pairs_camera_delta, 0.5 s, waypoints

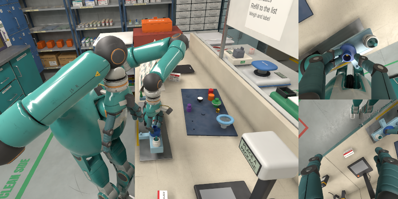R -74 92 545, 4 84 54, 51 -48 71, 126, tips 0 -75 146, 12 74 147, -12 74 147. L 24 127 849, 5 82 57, -50 51 -70, 28, tips 0 23 146, 12 -22 147, -12 -22 147. Base. Camera 694, -5 -84 -54

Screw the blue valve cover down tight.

R: position x=+0 y=+0 z=+0 | L: position x=+3 y=+0 z=+0 rotation rx=-2.6 ry=-49.6 rz=-32.1 grip=+1 thumb thumb_x=+0 thumb_y=+1 thumb_z=+0 index index_x=+0 index_y=+0 index_z=+0 middle middle_x=+0 middle_y=+0 middle_z=+0
